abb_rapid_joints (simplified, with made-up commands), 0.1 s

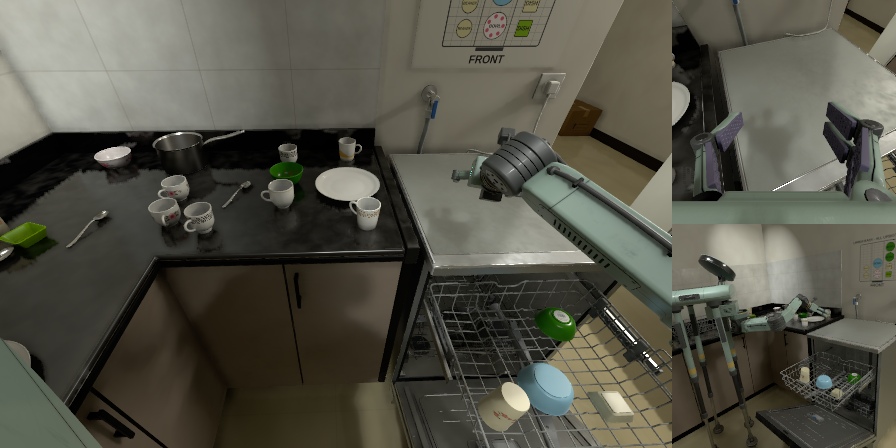R joints 52 96 -75 109 59 -66 -128, 881 57 1008, 80 15 -57, 19 -98 0, 100. Torso joints 601. Base. Head 32 39. Camera 229 44 1343, 66 41 -63, 52 -85 0
MoveAbsJ [52.1,95.8,-74.8,108.7,58.9,-65.5,-127.6], v10, fine, tool0;
g_MoveTo 100.0;
Set_torso [601.4];
Set_base [0.0,0.0,0.0];
Set_head [31.5,38.9];

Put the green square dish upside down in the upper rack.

MoveAbsJ [52.0,95.9,-74.8,108.8,58.8,-65.6,-127.5], v500, fine, tool0;
Set_base [3.3,2.6,5.5];
